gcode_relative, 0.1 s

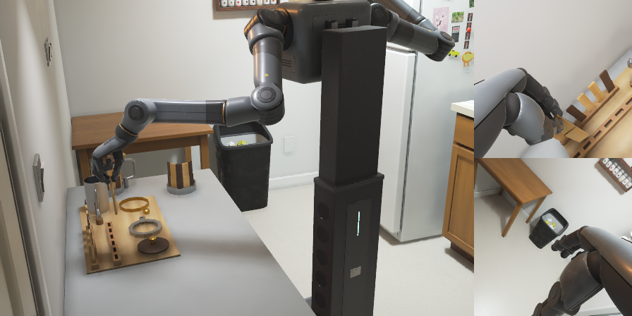R 374 -477 1343, 0 0 -100, 100 0 0, 96, tips 17 -13 122, 29 106 123, 6 107 125, -18 107 121. L 66 742 1063, -1 0 -100, -39 -92 0, 0, tips 17 -38 123, 24 -55 125, 6 -54 124, -13 -42 57. Base. Camera -1295 1072 1603, 82 -45 -34, -49 -87 -3

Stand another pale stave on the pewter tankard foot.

T2 G91 G1 X12.1 Y-10.5 Z1.4 A0.2 B0.2 C-6.3 S0.0
